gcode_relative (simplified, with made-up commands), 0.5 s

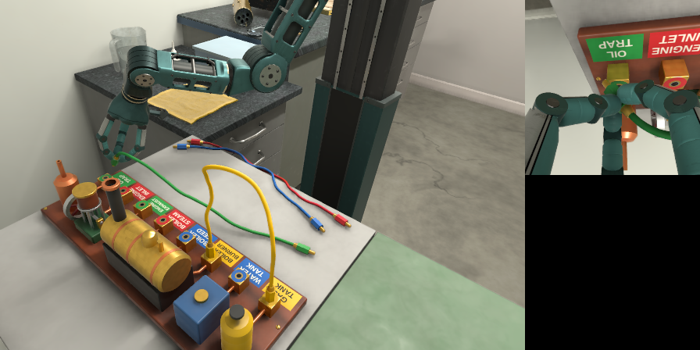R 530 -253 92, 45 -4 -89, 48 85 21, 2, tips 0 0 143, 12 7 150, -12 7 150. Base. Camera 806 468 581, -59 -53 -61, -69 72 5

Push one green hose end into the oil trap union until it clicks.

G91 G1 X22.2 Y0.8 Z4.7 A17.1 B-0.1 C-11.4 S16.0
M100 (thumb) 0.0 -1.3 0.5
M100 (middle) 1.0 0.0 0.0
